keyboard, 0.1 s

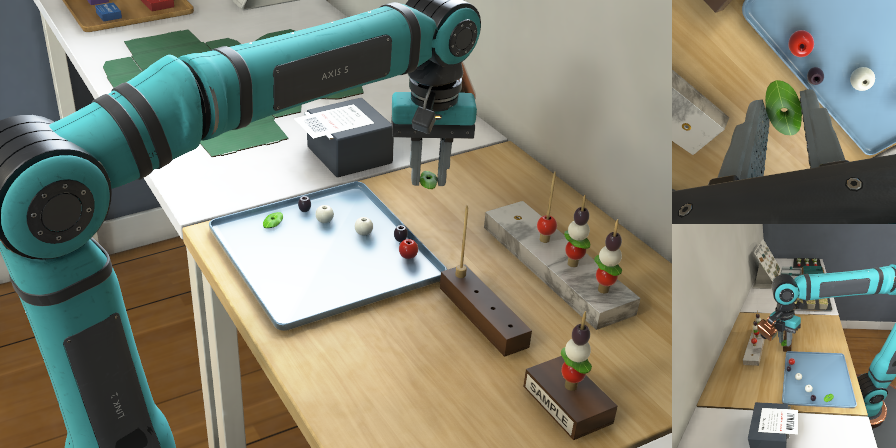R 131 699 1137, -1 100 0, -100 -1 3, 26. Camera 834, 0 57 82, 100 0 0

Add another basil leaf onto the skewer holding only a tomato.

> d22 r5 s2 q5 x2
